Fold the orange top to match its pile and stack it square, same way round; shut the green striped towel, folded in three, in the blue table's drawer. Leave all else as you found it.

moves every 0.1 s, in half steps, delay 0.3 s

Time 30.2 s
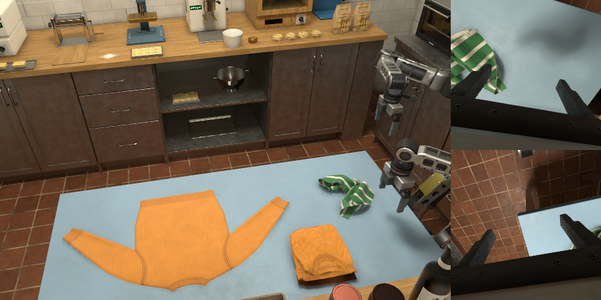C538 R665740593500600500519500402110e679696663 L642748493500600500519500402110e707699463

hold
R496490501 L499488498
R492474502499500504500 L496470495499500504500
R487458504498500507500 L496452493498500507500
R485450505498500507500 L495442491498500507500
R483444506498500507500 L493436490498500507500
R479440507499500509500 L494430487499500509500
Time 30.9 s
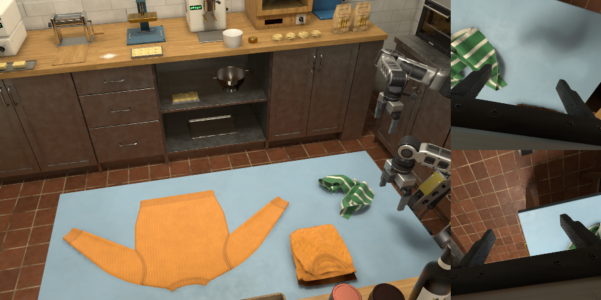C538 R664736593498600500519500402110e680695663 L641743492498600500519500402110e707698463

R479434507499500509500 L493424485499500509500
R479432507499500509500e511458496 L493422485499500509500
R477432507499500511500e518448498 L492420488499500509500
R477430507499500511500e520448496 L492420488497500509500
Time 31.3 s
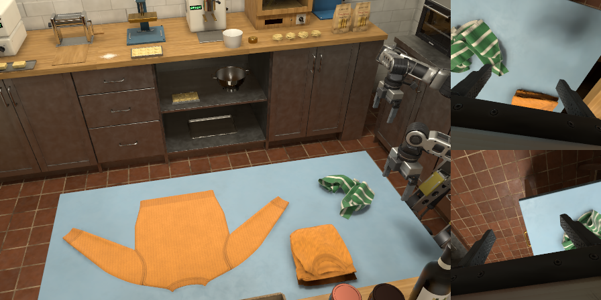C538 R660723594492600498519500402110e681691662 L640728490492600498519500402110e708692463

R477432507499500509500e517454494 L491422486497500509500
R479434507499500509500e519456494 L491424486499500509500
R481438506499500509500e519460494 L492428488499500509500
R481442506499500509500e521460493 L493434490499500509500
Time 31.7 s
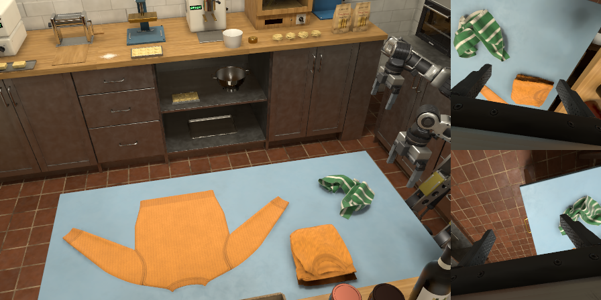C538 R655708596485599497519500402110e684681662 L638711487485599497519500402110e709684465

R483450506499500509500e518464492 L495442491498500507500
R485458505498500507500 L495452491498500507500
R490472503499500504500 L496468495
hold
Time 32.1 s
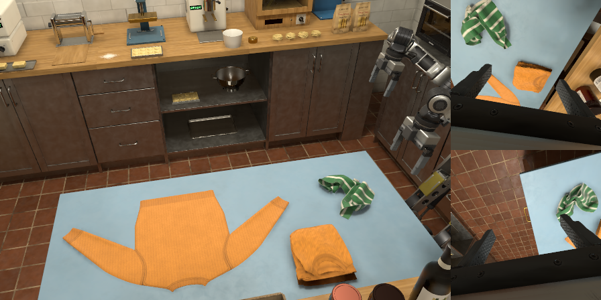C538 R651694597478598496519500402110e688671660 L636695484478598496519500402110e709677469

R499498498 L499500498
hold
R500500500
L500500500
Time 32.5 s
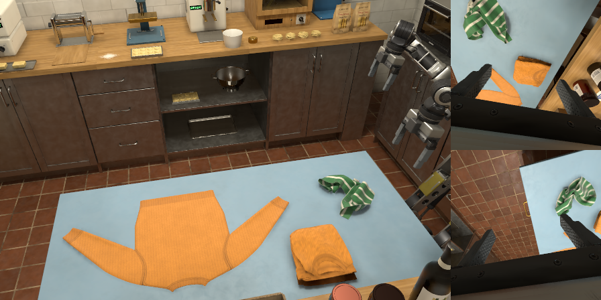C538 R649689598476597495519500402110e689668659 L636689483476597495519500402110e709673472

hold
B500500496
B500500489
B500500482
B500500475
R501500502 L499500503 B500500468
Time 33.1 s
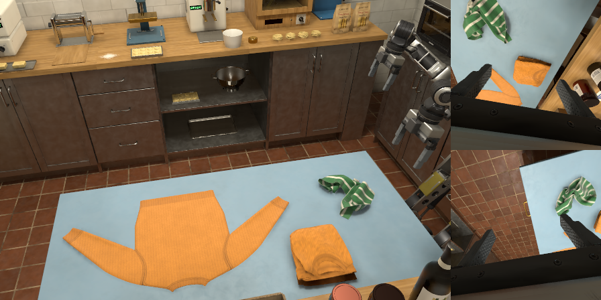C538 R649689598476597496519500402110e690668659 L636689483476597495519500402110e709673472

B500500462
B500500456
B500500450
B500500444
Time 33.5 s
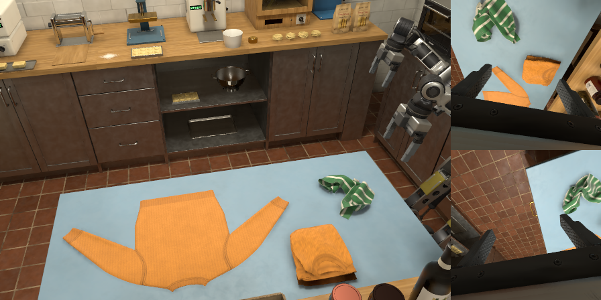C538 R652689607475597497512500401110e697668665 L629689493476597497511500401110e702673477

R501500502 L499500503 B500500439
B500500435
B500500431
B500500427
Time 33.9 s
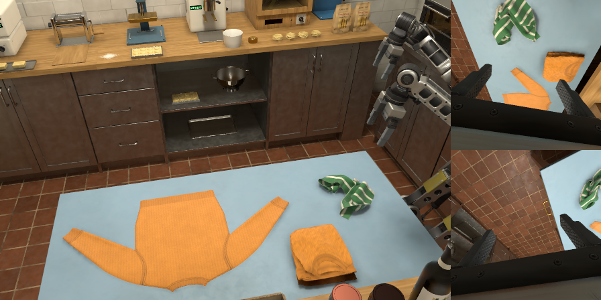C538 R659689623475597501496500400110e712668674 L619689515476597501496500400110e688673487

B500500424
B500500422
B500500420
B500500418
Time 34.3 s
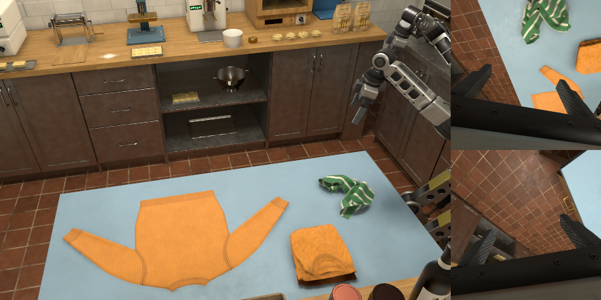C538 R673689644476597506475500403110e735668682 L611689547476597506475500403110e673673505

B500500417
R500500500500502500500 B500500417
B500500418
B500500420
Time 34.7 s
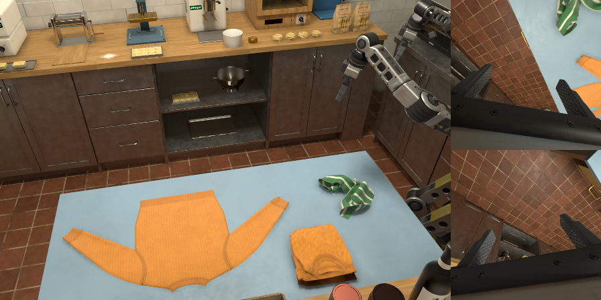C538 R694689664478597512452500412110e764668686 L610689585479597512452500412110e660673529

B500500421
B500500423
B500500426
B500500430
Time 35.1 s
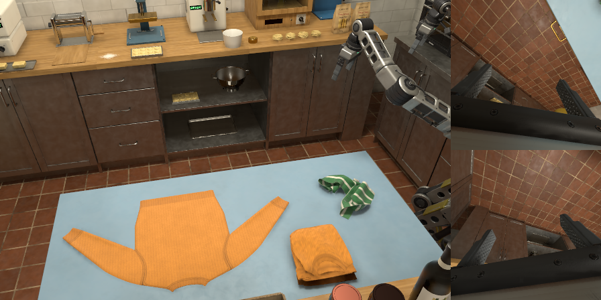C538 R720689679482597517431500428110e793668682 L619689623482597517431500427110e653673557

B500500434
B500500438
B500500443
B500500449
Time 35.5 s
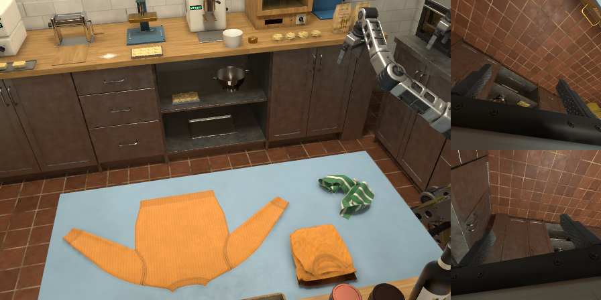C538 R746689686486597521416500445110e818668672 L635689655487597520417500445110e653673583

L499500498 B500500455
B500500460
B500500466
R498500501500498500500 B500500474
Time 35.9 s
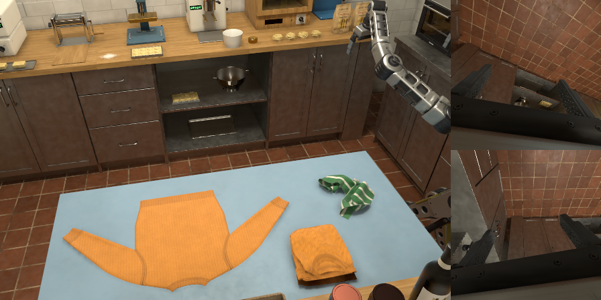C538 R765689687490597523409500459110e836668661 L650689674490597522409500459110e657673602

L497500499 B500500481
B500500487
L497500499
B504500499
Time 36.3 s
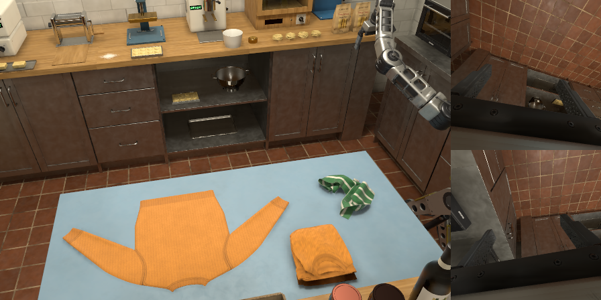C538 R780689686492597524405500470110e845668653 L664689687493597523404500470110e661673613

B513500500
B524500500
B534500500
R499502503 B542500500
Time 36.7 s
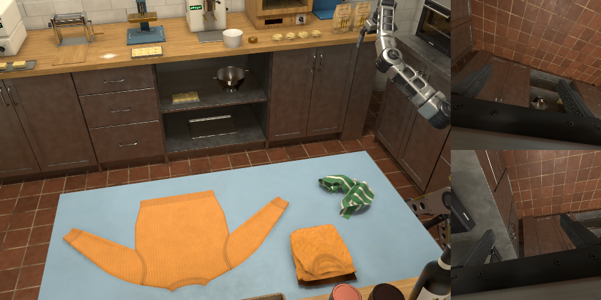C538 R782689686493597524404500472110e847668651 L667689689493597524404500473110e662673615

B550500500
B557500500
B562500500
B564500499
